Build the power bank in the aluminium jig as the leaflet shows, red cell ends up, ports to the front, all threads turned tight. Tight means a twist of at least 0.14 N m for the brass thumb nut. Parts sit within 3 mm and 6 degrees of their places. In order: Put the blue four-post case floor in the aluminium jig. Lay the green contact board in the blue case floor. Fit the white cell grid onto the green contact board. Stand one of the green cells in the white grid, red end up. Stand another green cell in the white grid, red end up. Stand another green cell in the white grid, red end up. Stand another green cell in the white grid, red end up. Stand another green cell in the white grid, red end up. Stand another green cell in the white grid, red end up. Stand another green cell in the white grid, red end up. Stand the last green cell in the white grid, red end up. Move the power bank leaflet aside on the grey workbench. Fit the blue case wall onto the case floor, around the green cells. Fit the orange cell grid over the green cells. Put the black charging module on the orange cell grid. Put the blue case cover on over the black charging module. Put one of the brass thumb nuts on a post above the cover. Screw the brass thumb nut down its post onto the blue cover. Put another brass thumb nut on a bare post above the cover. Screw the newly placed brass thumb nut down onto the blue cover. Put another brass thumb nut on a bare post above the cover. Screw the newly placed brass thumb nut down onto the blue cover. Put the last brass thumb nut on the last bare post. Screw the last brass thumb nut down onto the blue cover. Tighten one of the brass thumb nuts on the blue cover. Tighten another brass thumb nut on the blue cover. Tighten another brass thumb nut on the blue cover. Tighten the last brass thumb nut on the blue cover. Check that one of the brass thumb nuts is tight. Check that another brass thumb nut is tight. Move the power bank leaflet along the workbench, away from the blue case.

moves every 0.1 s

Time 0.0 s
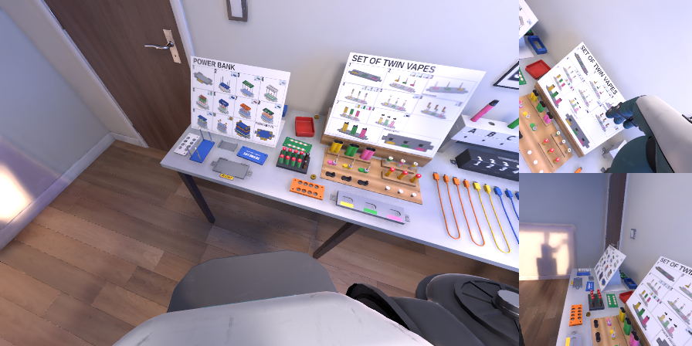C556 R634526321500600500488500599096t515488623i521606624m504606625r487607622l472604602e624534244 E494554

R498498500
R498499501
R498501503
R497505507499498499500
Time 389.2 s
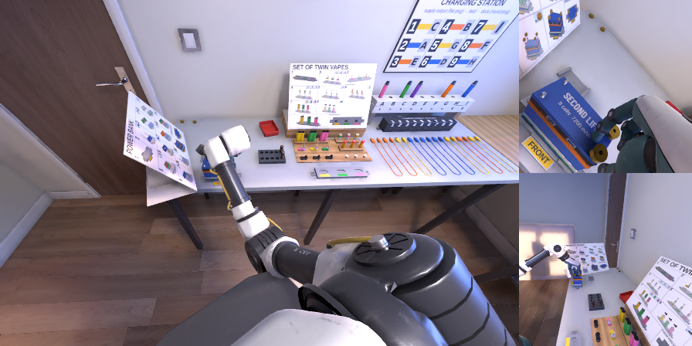C549 R472636383500600502469498595007t502531625i529561626m507545570r490541563l479540556e506622292 E468547

Rt508513498i495487496
Rt512514497i493485495
Rt513509499i494489497
Ri494489496
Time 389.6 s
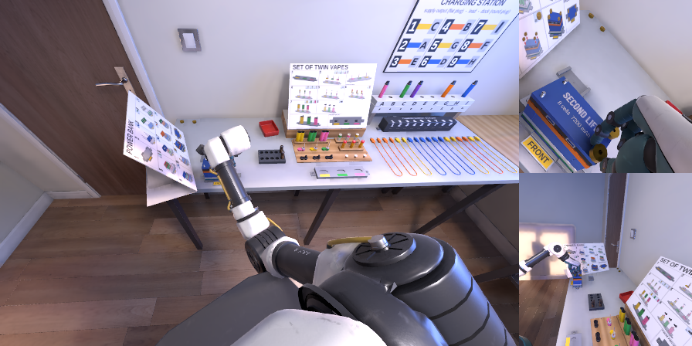C549 R472636383500600502469498595000t504536624i527556626m507545570r490541563l479540556e506622292 E468547

Rt513509498
Rt513511497i495488495
R499499498t513512496i495488494
Rt513513495i495487494
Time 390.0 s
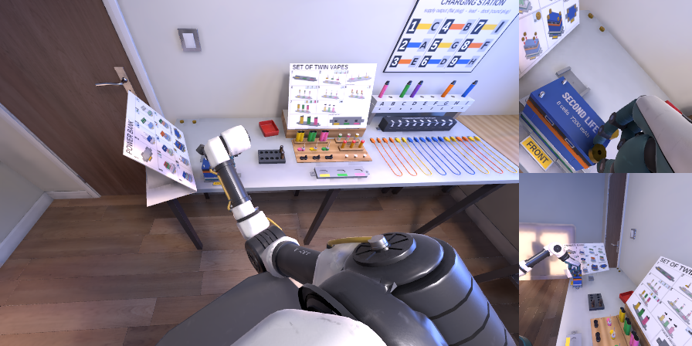C549 R472636383500600502469498595003t507534625i522558626m507545570r490541563l479540556e506622292 E468547

Rt513514495
Ri498486495
hold
Rt506499500i499502500
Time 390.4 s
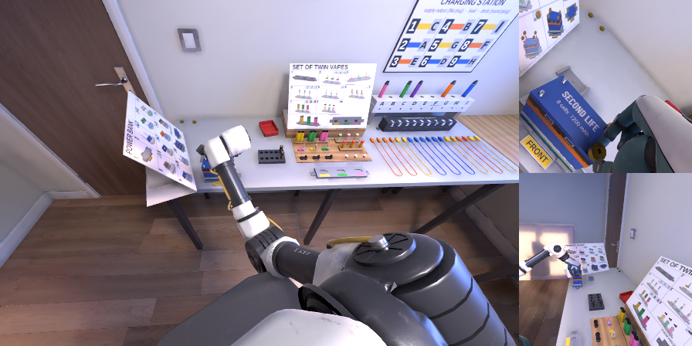C549 R472636383500600502469498595006t511531624i516559626m507545570r490541563l479540556e506622292 E468547

Rt505496500i500505500
Rt504495500i499506500
Rt498497500i502504500
Rt491501500i508500500
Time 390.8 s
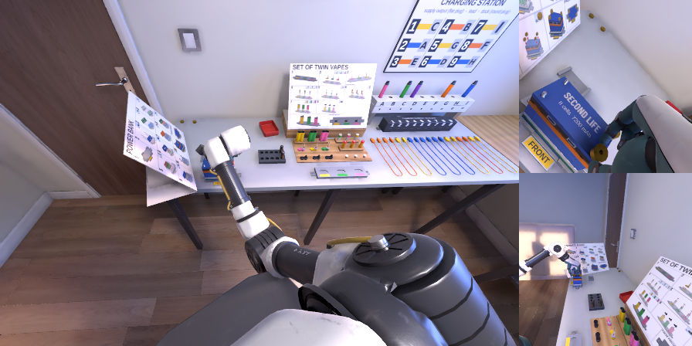C549 R472636383500600502469498595014t515526625i516565626m507545570r490541563l479540556e506622292 E468547

Rt486505500i513496500
Rt488507500i512493500
Rt495509499i505492499
Rt505512499i497488498
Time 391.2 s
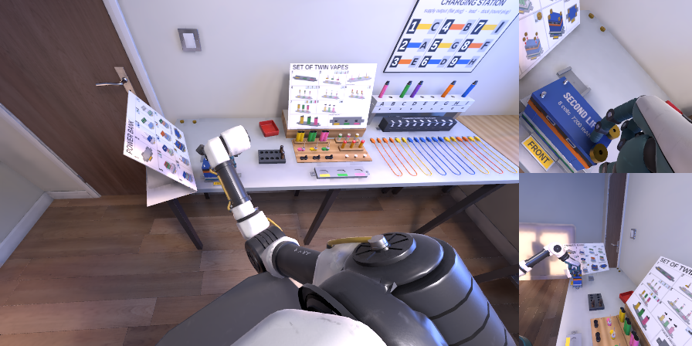C549 R472636383500600502469498595007t502531625i529560626m507545570r490541563l479540556e506622292 E468547

Rt511515498i493485496
Rt514510499i494488496
Ri494489496
Rt513509498i494489495
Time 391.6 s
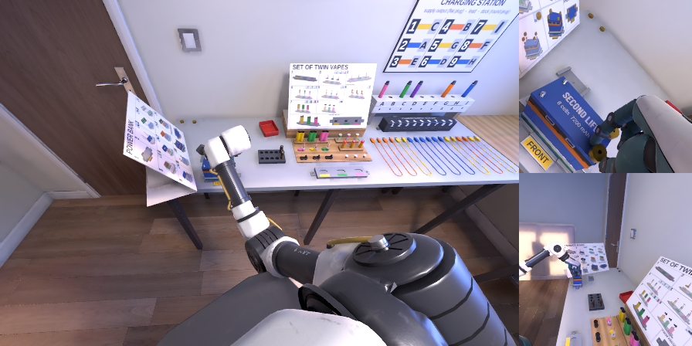C549 R472636383500600502469498595000t505535625i527556626m507545570r490541563l479540556e506622292 E468547

Rt513510497
Rt513512496i495488494
Rt513513495i495487494
Ri495487494
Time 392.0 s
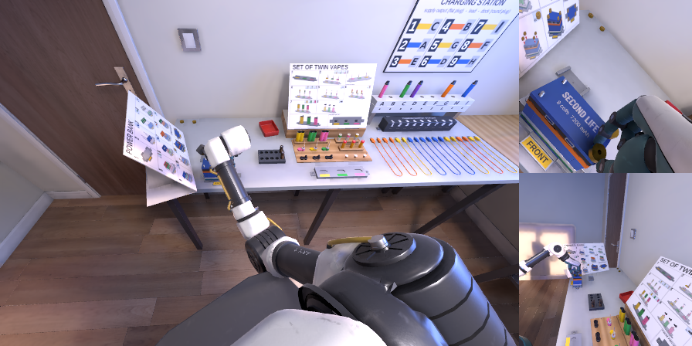C549 R472636383500600502469498595004t508533624i522559626m507545570r490541563l479540556e506622292 E468547

Rt512515495
Ri499486495
Rt506499500i498502500
Rt505496500i498504500
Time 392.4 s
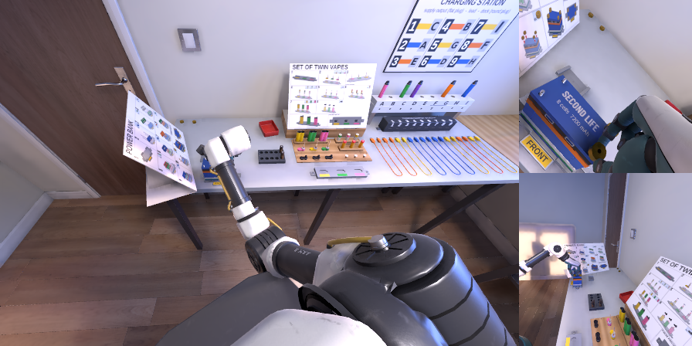C549 R472636383500600502469499595006t512531624i517560626m507545570r490541563l479540556e506622292 E468547

Rt505495500i498506500
Rt501497500i500504500
Rt494500500i506501500
Rt488504500i512497500
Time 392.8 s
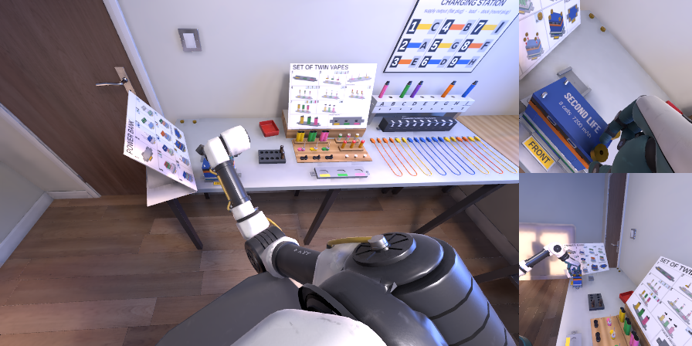C549 R472636383500600502469499595014t514526625i517565626m507545570r490541563l479540556e506622292 E468547

Rt486507500i513494500
Rt492508500i508493500
Rt501510499i500490498
Rt509513498i494486496
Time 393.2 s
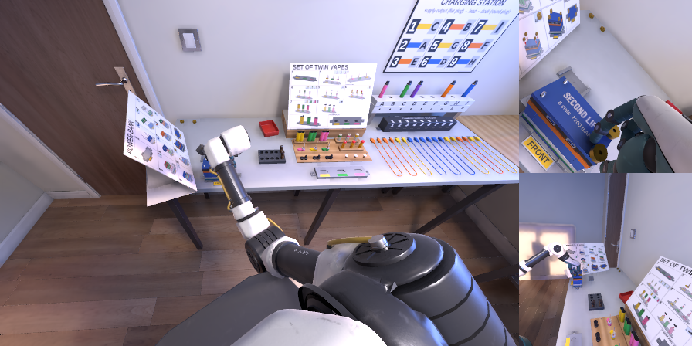C549 R472636383500600502469498595002t502534625i529557626m507545570r490541563l479540556e506622292 E468547

Rt512514497i493485495
Rt513509499i494489496
hold
Rt513509498i494489495
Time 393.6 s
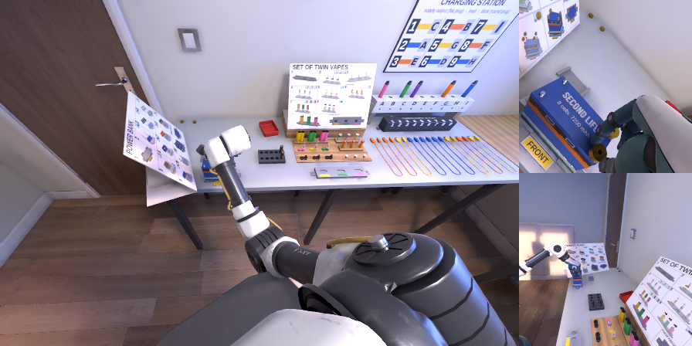C549 R472636383500600502469498595000t504536624i526556626m507545570r490541563l479540556e506622292 E468547

Rt513511497i494488495
Rt513512496
Rt513513495i496487494
Rt513515495i497486495
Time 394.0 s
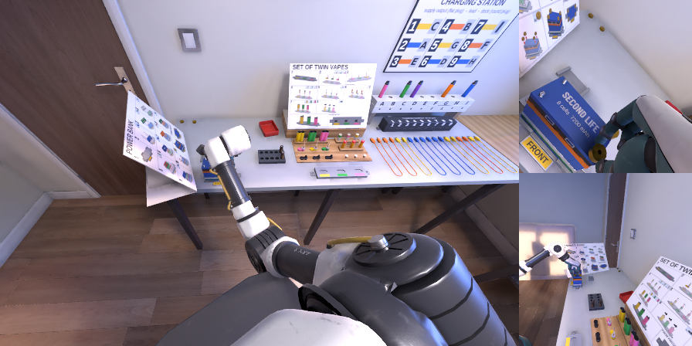C549 R472636383500600502469498595005t508532625i521559626m507545570r490541563l479540556e506622292 E468547

hold
hold
Rt505498500i498503500
Rt504495500i498505500
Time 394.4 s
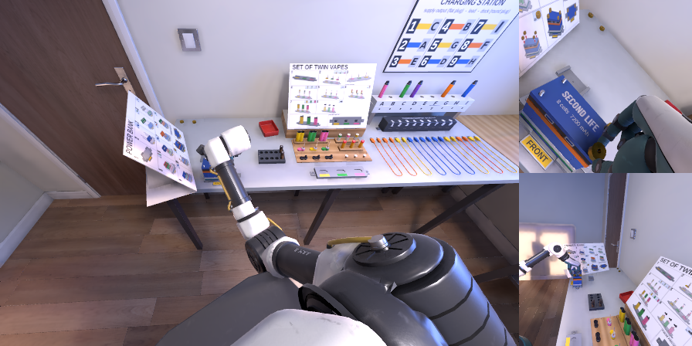C549 R472636383500600502469498595007t513531625i516560626m507545570r490541563l479540556e506622292 E468547

Ri498505499
Rt497498499i503503499
Rt490502500i510500500
Rt486506499i513496500
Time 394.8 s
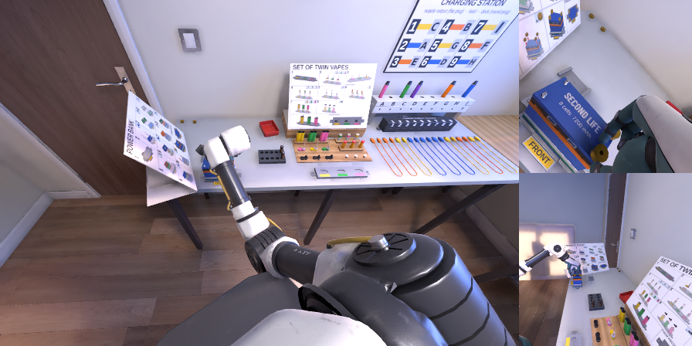C549 R472636383500600502469499595013t511527624i519565625m507545570r490541563l479540556e507622292 E468547

Rt489508500i511493500
Rt497509500i503491499
Rt506512499i496488497
Rt512514498i493485496
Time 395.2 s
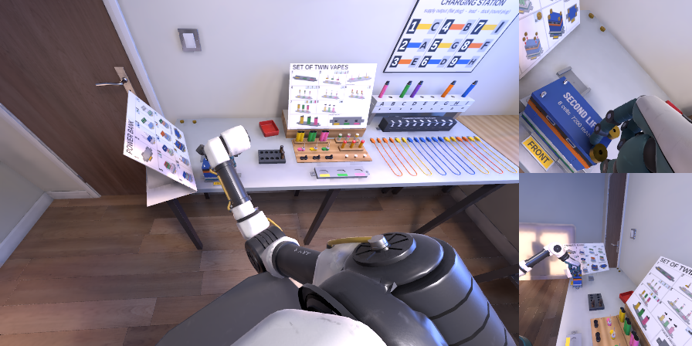C549 R472636383500600502469498595000t502535625i528556625m507545570r490541563l479540556e506622292 E468547

Rt514509499i494489497
Ri494489496
Rt513509498
Rt513511497
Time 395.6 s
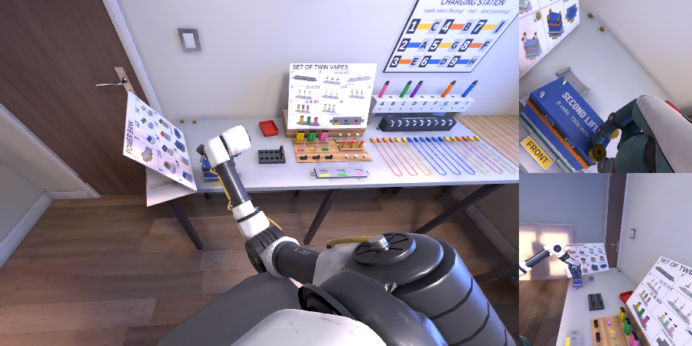C549 R472636383500600502469498595002t506534625i524557626m507545570r490541563l479540556e506622292 E468547

Rt512512496i495488494
Rt513513495i495487494
Rt512514495i495486494
Rt512515495i498486495
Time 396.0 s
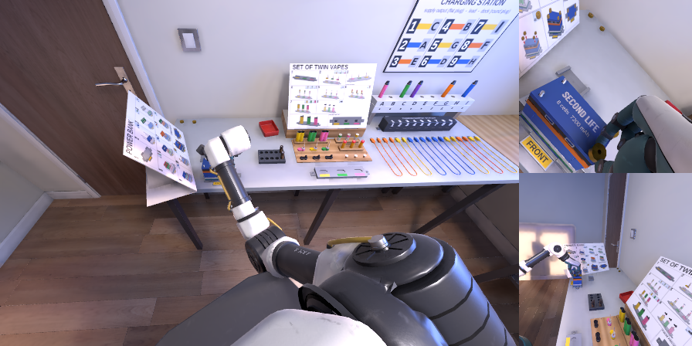C549 R472636383500600502469498595005t510532624i518559626m507545570r490541563l479540556e506622292 E468547

hold
Rt505499500i499502500
Rt505496500i499505500
Rt504495500i499506500
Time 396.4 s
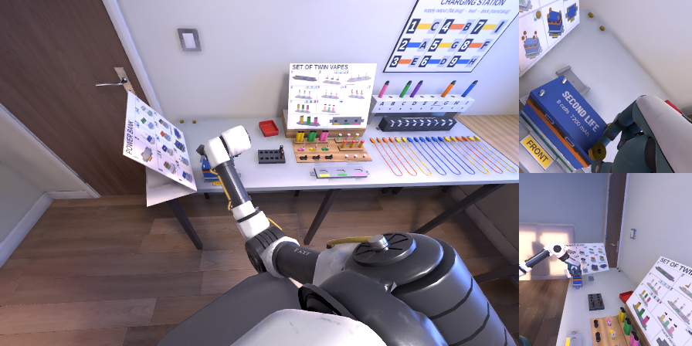C549 R472636383500600502469498595008t513530625i516561626m507545570r490541563l479540556e506622292 E468547

Rt500497500i502504500
Rt492501500i507501500
Rt487504500i512496500
Rt486507500i512493500
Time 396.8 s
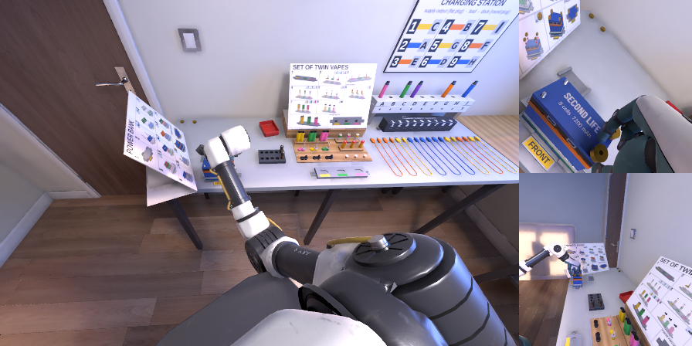C549 R472636383500600502469498595012t508527625i522564626m507545570r490541563l479540556e507622292 E468547

Rt493508499i506492499
Rt503511499i499489498
Rt510514498i493486496
Rt512514497i493486495
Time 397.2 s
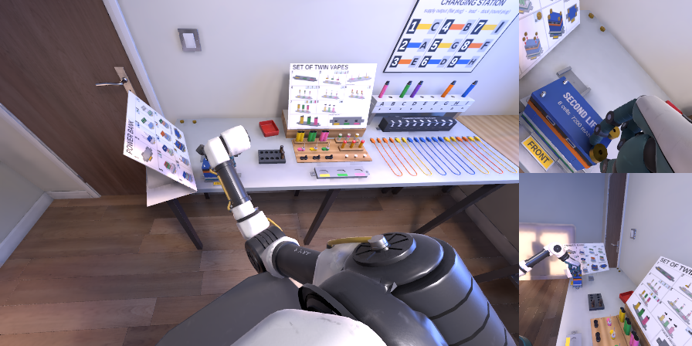C549 R472636383500600502469498595000t502535624i528556625m507545570r490541563l479540556e506622292 E468547

Rt513509499i494489496
Ri495489496
hold
Rt512510497
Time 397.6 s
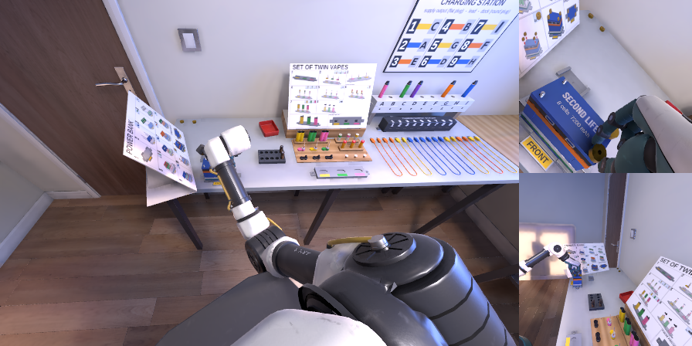C549 R472636383500600502469498595002t505535625i525558626m507545570r490541563l479540556e506622292 E468547

Rt512511497i496488495
hold
Rt512512497
Ri497488494
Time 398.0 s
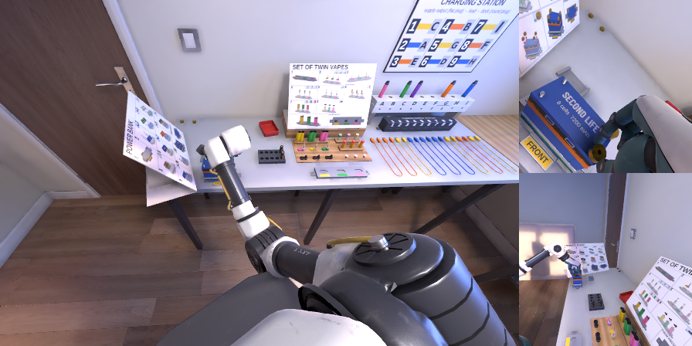C549 R472636383500600502469498595003t507533625i523558626m507545570r490541563l479540556e506622292 E468547

Rt511513496
Rt501497500i500503500
Rt499495500i502505500
Rt498496500i503504500
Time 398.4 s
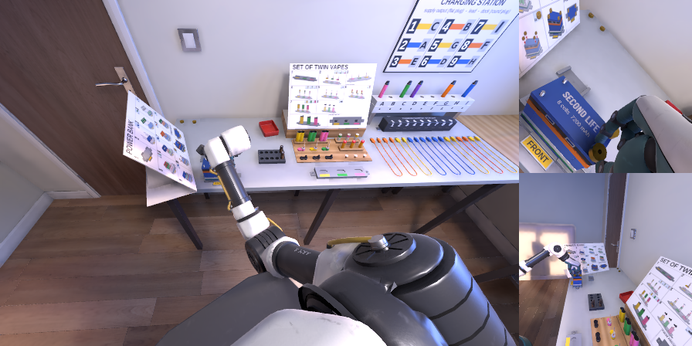C549 R472636383500600502469498595006t508532624i521561626m507545570r490541563l479540556e506622292 E468547

Rt497499500i504501500
Rt495502500i506498500
Rt494504500i506496500
Rt496505500i503495500
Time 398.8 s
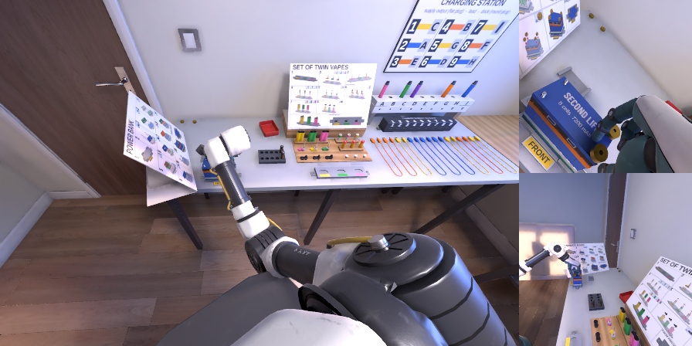C549 R472636383500600502469499595008t502530625i528561626m507545570r490541563l479540556e506622292 E468547

Rt502508500i498492499
Rt509512499i494487497
Rt512514497i493485495
Rt513509498i495490496
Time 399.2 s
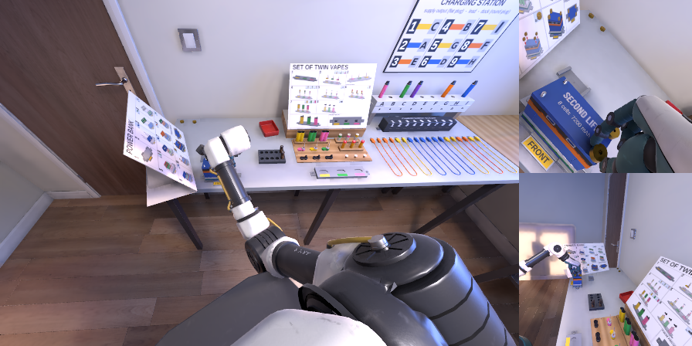C549 R472636383500600502469498595000t503536625i527555626m507545570r490541563l479540556e506622292 E468547

Rt512509499i495490496
hold
hold
Rt511510498i496490496
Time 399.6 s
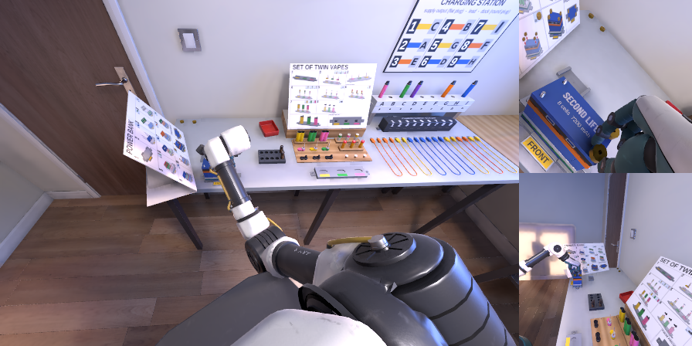C549 R472636383500600502469498595002t505534625i525556626m507545570r490541563l479540556e506622292 E468547

hold
Rt511511498
hold
hold
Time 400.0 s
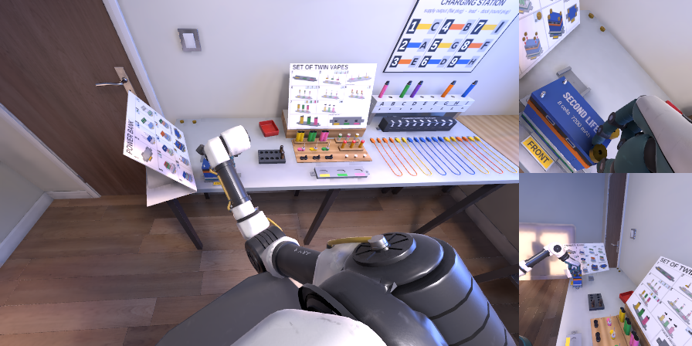C549 R472636383500600502469498595003t506533625i524557626m507545570r490541563l479540556e506622292 E468547

Rt507513497i497488495
Rt501506499i500495498
Rt496499499i503502499
Rt497497500i503504500
Rt501496500i499505500
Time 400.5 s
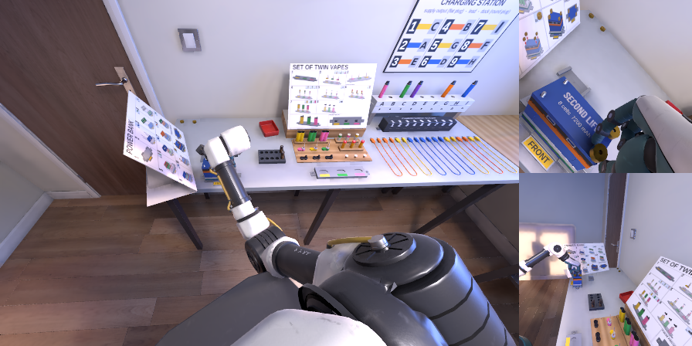C549 R472636383500600502469499595005t503532624i527559625m507545570r490541563l479540556e506622292 E468547

Rt507494500i494506501
Rt511495500i490505500
Rt501500500i499500500
Rt500501500i499500500m500500501
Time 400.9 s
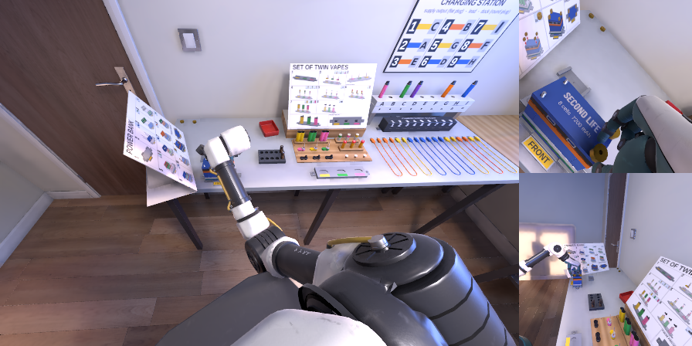C549 R472636383500600502469499595013t511527625i520565626m507545570r490541563l479540556e506622292 E468547

Rt504500500i497502500m500499504r500500502l500499502
Rm500499504l500498503
Rm500499503r500500502l500499503
Rt503504499i498498499r500499502
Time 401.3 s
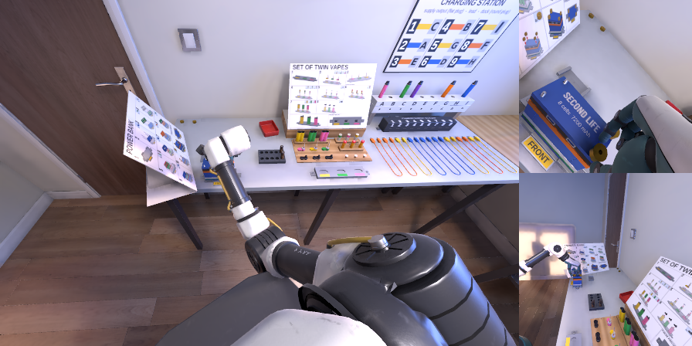C549 R472636383500600502469499595013t514527625i517566626m507544574r490541565l479539559e506622292 E468547

Rt502509498i499493498r500499500l500501500
Rt501514497i500489497m500500497r500500497l501500498
Rt501517495i501487496r500500497l501500497
Rt501515496m500500497r500500497l501500497
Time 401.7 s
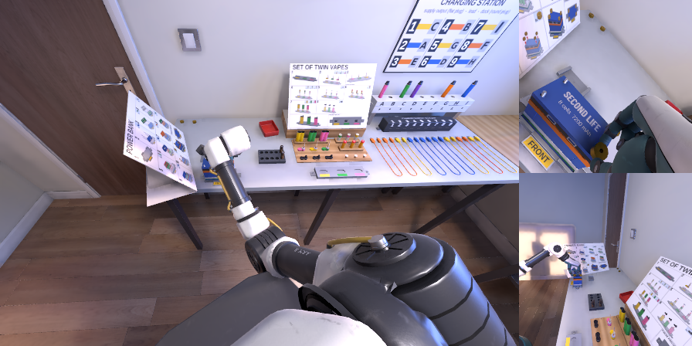C549 R472636383500600502469499595007t515531624i516562625m507544572r490540564l479539558e506622292 E468547

Rm500500497r500500497
Rt501513496i501490497m500500497l501500498
Rt502516495i503486495m500500499r500500499l500500499
Rt501506498i501494498m500500503r500500502l500500502
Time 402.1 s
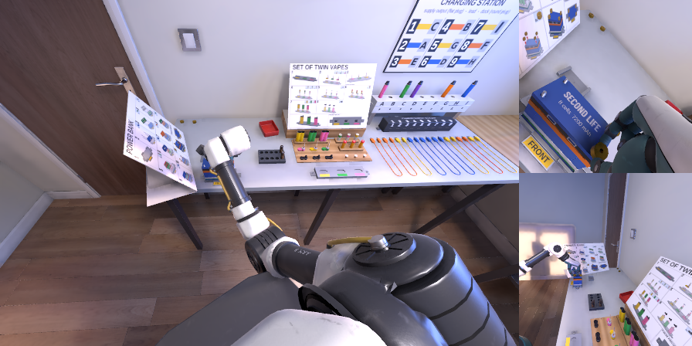C549 R472636383500600502469499595007t515531624i515562625m507544569r490540561l479539555e506622292 E468547

Rt500495500i500505500m500500504r500500504l500500503
Rt498495500i501505500m500500504r500500504l500500503
R500498498t493498500i506503500m500501503r500500503l500500503
Rt488503500i511498500m500501503r500500502
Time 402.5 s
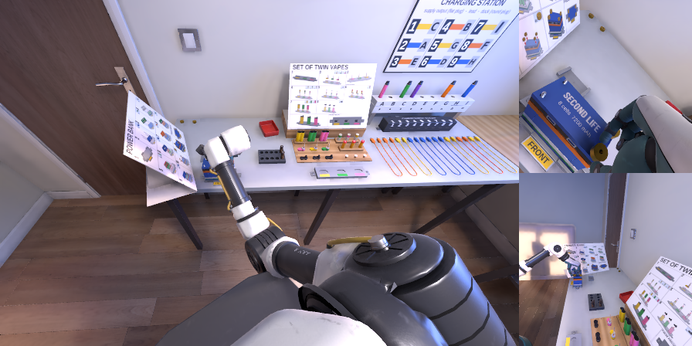C549 R472636383500600502469498595013t514527624i517566624m507544573r490540564l479539558e506622292 E468547

R500499498t487507500i512494500r500500502
Rt492508500i508493500m500500502l501500501
Rt501510500i501491499r500500502l501500501
Rt509513499i495487497m500500501
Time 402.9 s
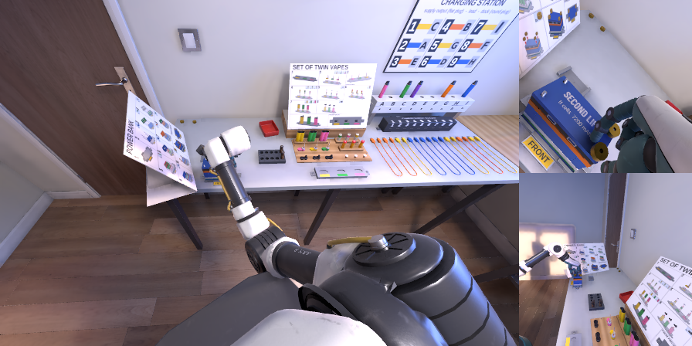C549 R472636382500600502469498595002t501535624i529558624m507544576r490540567l479539560e507622292 E468547

Rt512514498i493485495l500500501
Rt513508499i494489496m500500501
hold
Rt513509498i494490495l500500501
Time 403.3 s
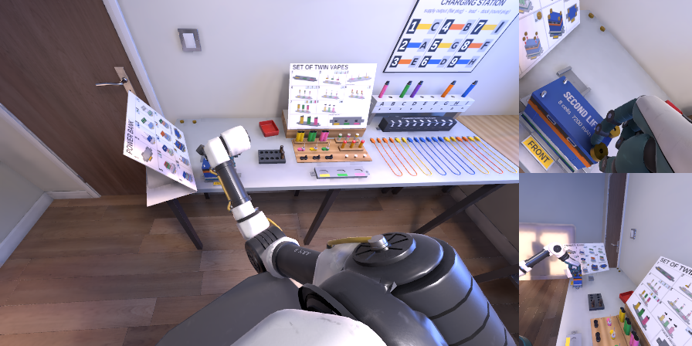C549 R472636382500600502469498595000t504536625i527556625m507544577r490540568l479539561e507622292 E468547

Rt513510497i494490495r500500501
Rt513511496i493489495
Rt513513495m500501501
Rt512514495i495487495
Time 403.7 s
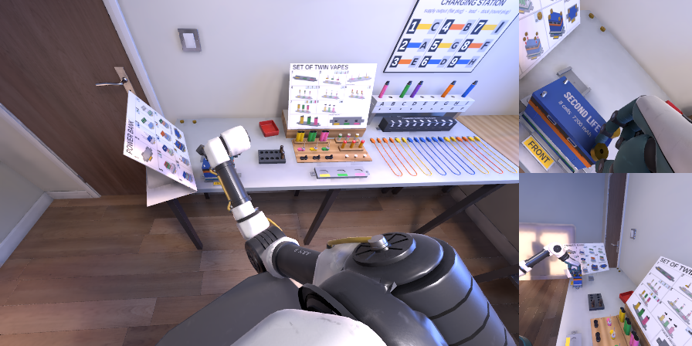C549 R472636382500600502469498595005t509532625i520560625m507545577r490540569l479539562e507622292 E468547

Rt511516494
hold
Rt503499500i500502500
Rt501496500i500505500
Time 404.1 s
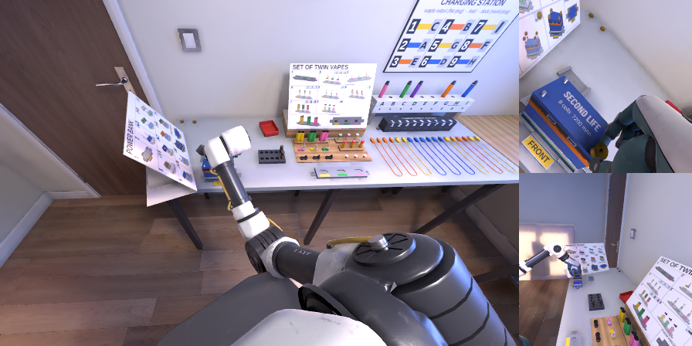C549 R472636382500600502469498595007t516531625i515561625m507545578r490540569l479539562e507622292 E468547

Rt499495500
Rt495497499i503503499
Rt489501500i509499500
Rt486505500i513495500
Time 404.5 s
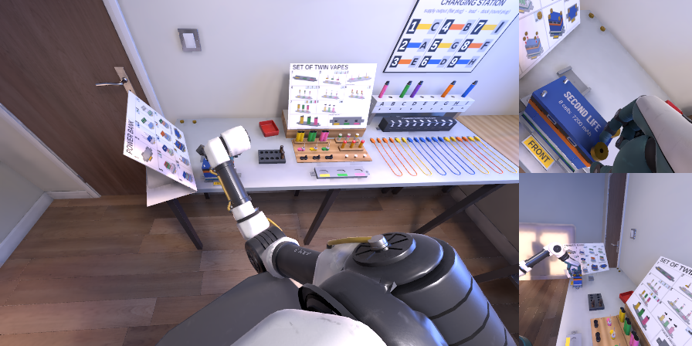C549 R472636382500600502469499595014t511527624i519566625m507545578r490540569l479539562e507622292 E468547

Rt488507500i512493500
Rt496509500i504492499
Rt505512499i496488497
Rt511515498i492485495
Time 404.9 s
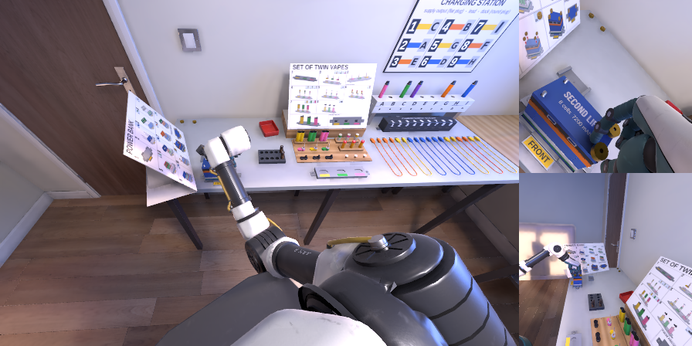C549 R472636382500600502469499595000t502536625i528557624m507545578r490540569l479539562e507622292 E468547

Rt513509499i494489496
Ri495490496
Rt513509498i495490496
Rt513510497i495489495
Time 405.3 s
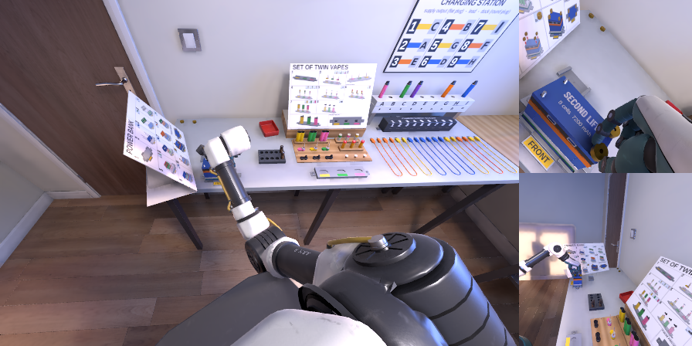C549 R472636382500600502469498595001t504536625i526557625m507545578r490540569l479539562e507622292 E468547

Rt513511496i494489495
Rt513512495
Rt512514495i495487494
Rt511515495
